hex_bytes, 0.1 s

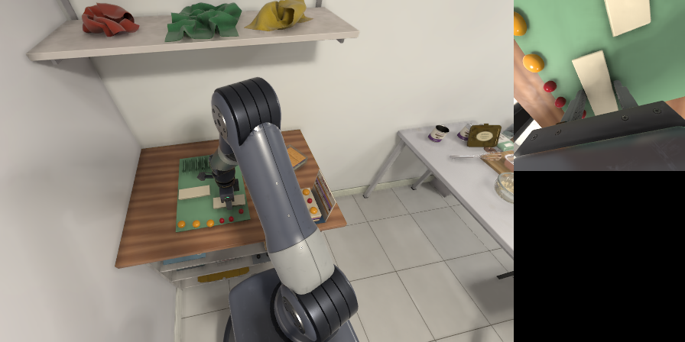R -110 720 454, 0 100 0, -15 0 99, 55. Base. Head -16 50. Camera 741, 0 77 64, 100 0 0

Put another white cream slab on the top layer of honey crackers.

8008008008057FB801842800800800800800
